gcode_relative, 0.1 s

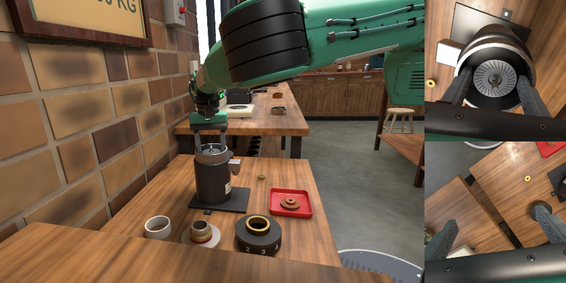R 424 19 467, 0 0 -100, 0 100 0, 110. L 548 375 174, 0 0 -100, 86 52 0, 65. Camera 119 901 429, 59 -74 -32, -79 -61 -6

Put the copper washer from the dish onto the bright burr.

T2 G91 G1 X0.1 Y0.2 Z6.8
